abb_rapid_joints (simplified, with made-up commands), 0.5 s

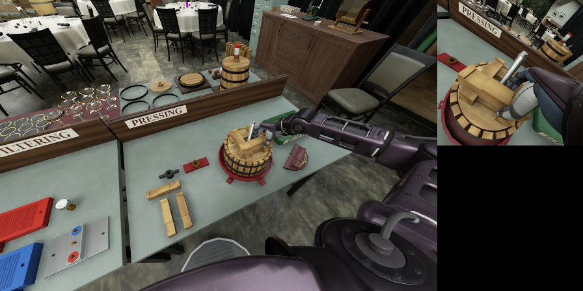R joints 58 78 -73 108 74 -40 28, 472 -292 972, -3 21 -98, 99 17 0, 49, tips 13 8 105, 20 69 105, 6 70 106, -8 34 51, -18 33 47. Torso joints 733. Base. Head -14 52. Camera 124 -22 1447, 60 -15 -78, -25 -97 0
MoveAbsJ [58.1,78.1,-73.3,108.4,73.9,-39.8,27.6], v10, fine, tool0;
g_MoveTo 49.0;
Set_thumb [12.8,8.1,104.6];
Set_index [19.6,69.4,105.3];
Set_middle [5.6,70.0,105.7];
Set_ring [-8.4,34.3,51.2];
Set_little [-18.4,32.8,46.6];
Set_torso [732.7];
Set_base [0.0,0.0,0.0];
Set_head [-14.4,51.6];

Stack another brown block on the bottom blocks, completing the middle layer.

MoveAbsJ [62.5,82.9,-68.7,122.5,73.2,-49.3,37.9], v150, fine, tool0;
g_MoveTo 55.9;
Set_thumb [12.7,5.0,104.6];
Set_index [19.6,73.8,105.3];
Set_middle [5.5,73.7,105.7];
Set_ring [-8.4,34.3,55.1];
Set_little [-18.4,32.8,49.6];
